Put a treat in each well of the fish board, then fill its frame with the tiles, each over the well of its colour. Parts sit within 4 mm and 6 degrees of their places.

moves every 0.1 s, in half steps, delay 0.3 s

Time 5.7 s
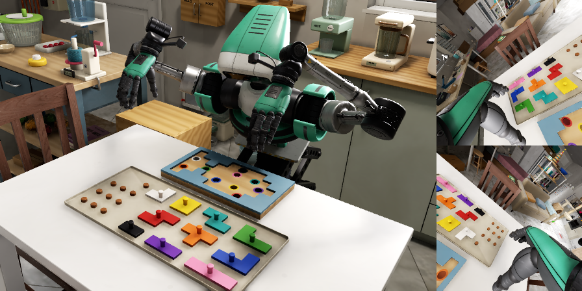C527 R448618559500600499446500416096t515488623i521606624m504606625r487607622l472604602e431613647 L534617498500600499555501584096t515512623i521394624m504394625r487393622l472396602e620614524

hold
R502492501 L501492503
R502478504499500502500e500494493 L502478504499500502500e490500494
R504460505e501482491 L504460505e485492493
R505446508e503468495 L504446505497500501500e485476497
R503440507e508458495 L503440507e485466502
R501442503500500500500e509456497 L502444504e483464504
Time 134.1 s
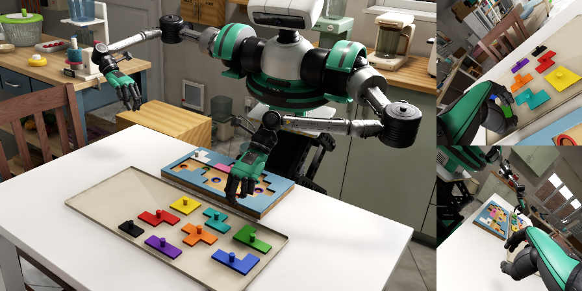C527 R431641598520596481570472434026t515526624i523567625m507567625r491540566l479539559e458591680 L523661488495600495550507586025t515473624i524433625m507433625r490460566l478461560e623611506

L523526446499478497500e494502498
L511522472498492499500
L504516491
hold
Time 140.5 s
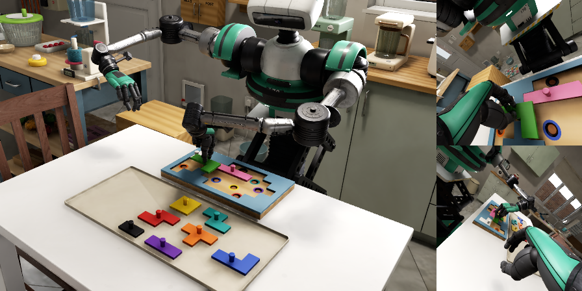C527 R431642598520596481570472434026t515526624i523567625m507567625r491540566l479539559e458591680 L497666558498600507475506403006t515465624i524444625m506443625r490460563l478460557e569617518

hold
L501502498497500501500
L504506498496502500500
L504512498
L501516498497500498500
L500516500498500499500
L500514500
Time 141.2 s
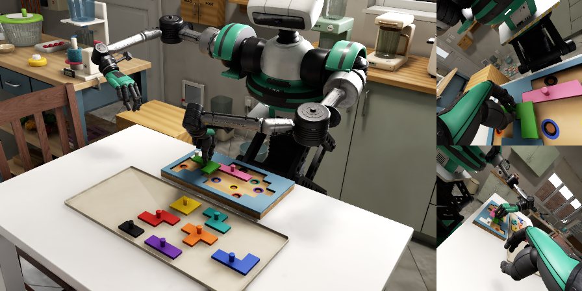C527 R431642598520596481570472434026t515526624i523567625m507567625r491540566l479539559e458591680 L497667557498600505474504403006t515465624i524444625m506443625r490460563l478460557e569617518

L501512503
L501510503t501497499
L501506503500498500500t500499500m500501500
L500504500500496500500t500501500i500499500m500499500
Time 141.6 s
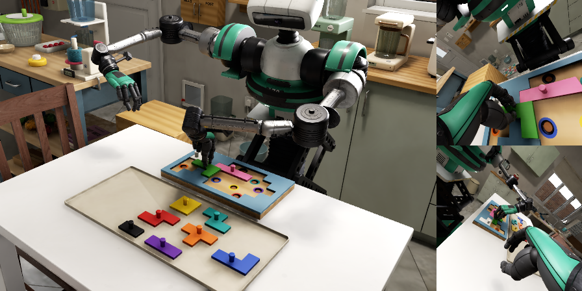C527 R431642598520596481570472434026t515526624i523567625m507567625r491540566l479539559e458591680 L497670557499600504474504403006t515465624i524444625m506443625r490460563l478460557e569618519

L500502500t500502500i500498500m500498500
Lt500502500i500498500m500498500
Lt500503500i500497500m500497500
Lt500506500i500493500m500494500r500500501l500500501
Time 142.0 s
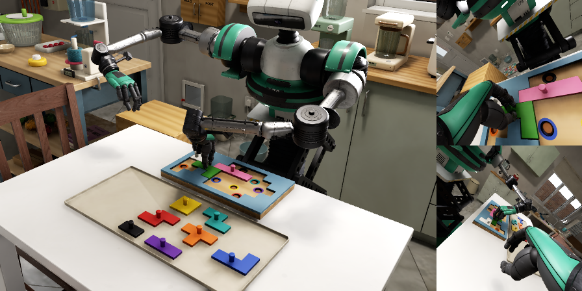C527 R431642598520596481570472434026t515526624i523567625m507567625r491540566l479539559e458591680 L497671557499600504476504403008t515466625i524443625m506442626r490460563l478460557e569619519

Lt500506500i500491500m500492500r500500502
Ll500500501
Lr500500502l501500501
hold
L500498500
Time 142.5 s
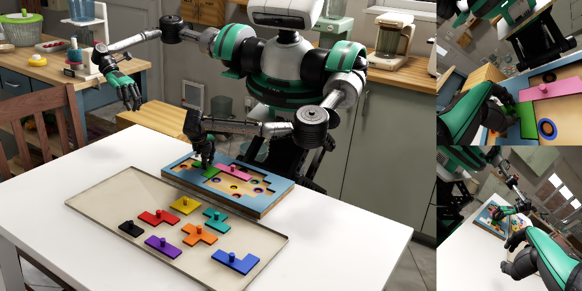C527 R431642598520596481570472434026t515526624i523567625m507567625r491540566l479539559e458591680 L497671557499600504476504403021t515472625i524436625m506435626r490460564l478460558e569620519

L500486500l500501501
L501474498
L502464489500498500500
L505460477500494500500
